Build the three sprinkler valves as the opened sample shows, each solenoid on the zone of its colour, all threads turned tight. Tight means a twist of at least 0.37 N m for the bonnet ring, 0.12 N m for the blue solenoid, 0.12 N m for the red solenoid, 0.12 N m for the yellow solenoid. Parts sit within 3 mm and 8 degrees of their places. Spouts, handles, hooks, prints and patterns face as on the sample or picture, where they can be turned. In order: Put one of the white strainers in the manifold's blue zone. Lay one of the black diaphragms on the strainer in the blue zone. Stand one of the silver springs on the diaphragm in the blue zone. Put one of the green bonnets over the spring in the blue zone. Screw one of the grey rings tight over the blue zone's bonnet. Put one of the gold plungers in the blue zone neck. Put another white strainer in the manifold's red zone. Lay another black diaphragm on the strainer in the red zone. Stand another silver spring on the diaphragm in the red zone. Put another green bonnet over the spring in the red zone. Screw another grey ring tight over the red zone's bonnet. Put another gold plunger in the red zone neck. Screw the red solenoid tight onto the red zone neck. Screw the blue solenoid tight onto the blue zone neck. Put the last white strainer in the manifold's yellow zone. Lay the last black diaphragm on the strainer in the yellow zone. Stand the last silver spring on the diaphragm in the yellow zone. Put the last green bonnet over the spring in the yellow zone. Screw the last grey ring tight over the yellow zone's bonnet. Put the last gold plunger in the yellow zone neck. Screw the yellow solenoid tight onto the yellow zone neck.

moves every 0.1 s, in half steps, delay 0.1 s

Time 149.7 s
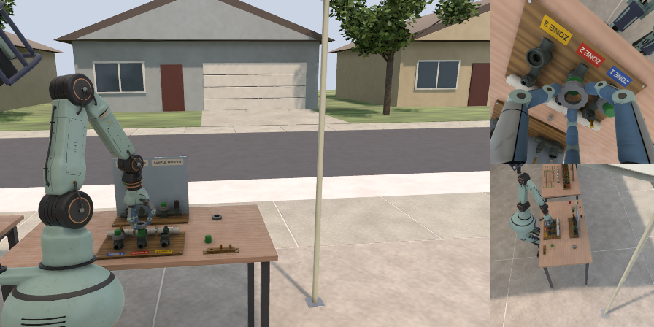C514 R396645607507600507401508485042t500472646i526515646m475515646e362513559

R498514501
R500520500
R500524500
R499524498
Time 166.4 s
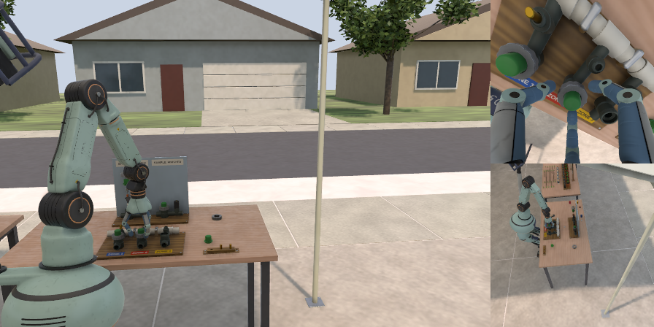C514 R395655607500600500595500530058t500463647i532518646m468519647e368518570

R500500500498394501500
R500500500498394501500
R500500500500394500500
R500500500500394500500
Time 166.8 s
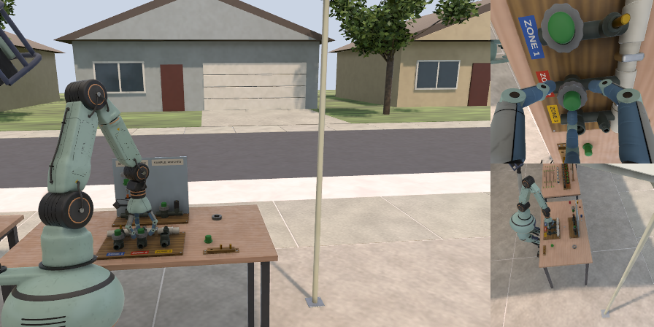C514 R395655607500600500543500590058t500463647i532518646m468519647e368518570

R500500500500394500500
R500500500500392500500
R500500500500392500500
R500500500498394501500
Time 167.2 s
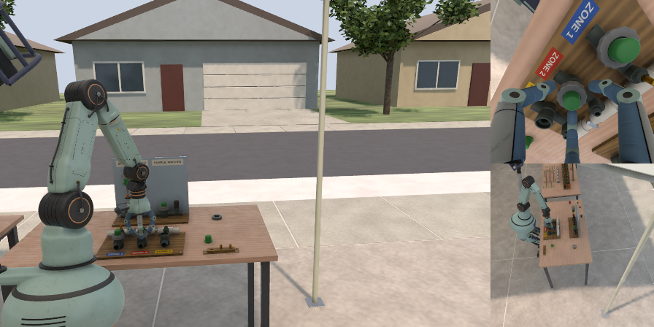C514 R395655607500600500455500589058t500463647i532518646m468519647e368517570

R500500500498396501500
R500500500500394500500
R500500500500392500500
R500500500500394500500
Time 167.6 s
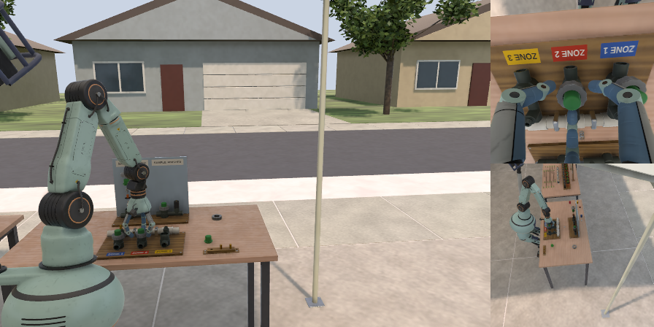C514 R395655607500600500405500530058t500463647i532518646m468519647e368518570

R500500500501394502500
R500500500500406500500
R500500500500422500500
R500500500500444500500
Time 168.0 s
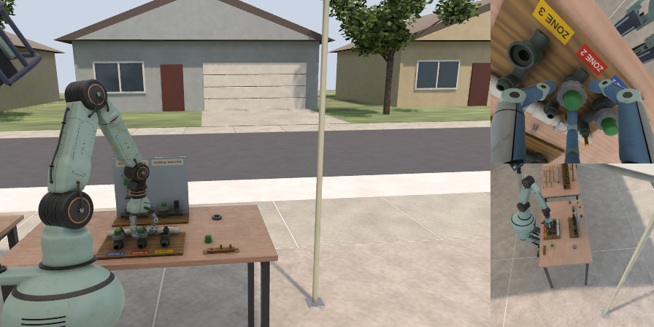C514 R395655607500600500407500464058t500463647i532518646m468519647e368518570

R500500500500462500500
R500500500500480500500
hold
hold
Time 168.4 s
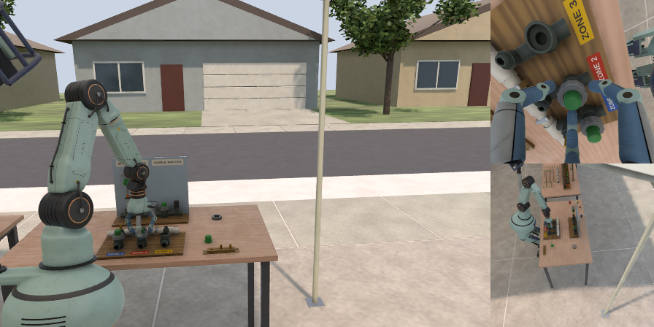C514 R395655607500600500422500437058t500463647i532518646m468519647e368518570

R500500500500504500500t500505500i496498500m504497500
R500500500500506500500
R500500500500508500500t500505500i496498500m504497500
R500500500500510500500t500505500i496498500m504498500
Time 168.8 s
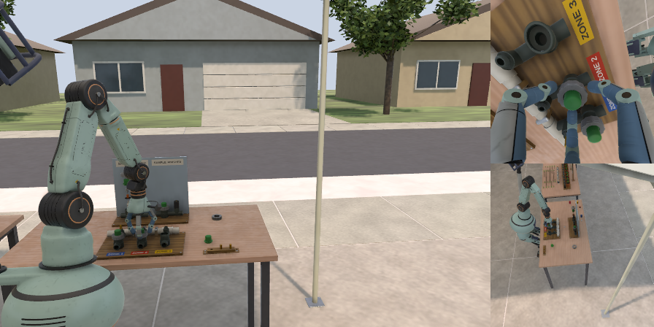C514 R395655607500600500421500439051t500467647i529517646m471516647e368518570

R500500500500524500500t500505500i496498500m504498500
R500500500500540500500t500505500i496498500m504498500
R499500498500552500500t500500499i500501500m504498500
R499500498500564500500t500504499i496498499m504498499
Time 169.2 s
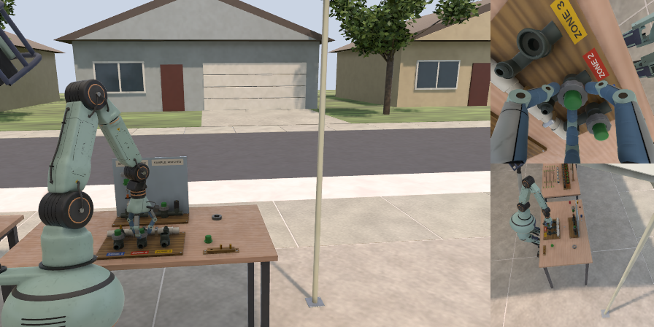C514 R395655607500600500411500454045t500470647i527515647m474515647e368518570

R500502500500582500500t500510497i489494496m511494496
R500502500500600500500t500517494i482490492m517490492
R499500498500610500500t500517494i482490492m518489492
R499500498500610500500
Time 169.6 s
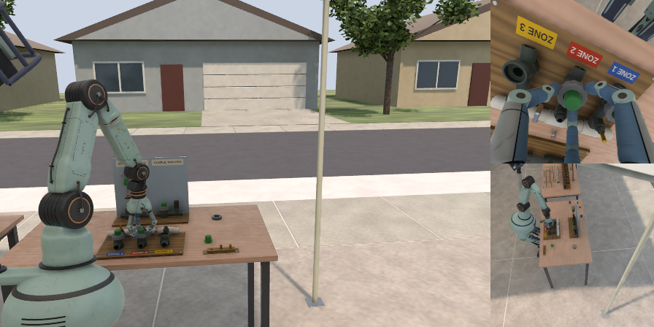C514 R395655607500600500401500513043t500471647i526515646m476514646e368518571

R499500498500610500500
R499500498500610500500
R497500500500610500500
R497500500500610500500
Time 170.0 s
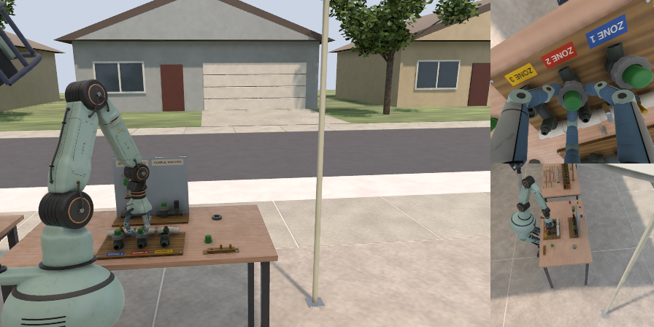C514 R396655607500600500452500588042t500471647i525515646m475514646e368518571

R497500500500610500500
R498500501500612500500
R498500501500612500500i485489493
R498500501500608500500
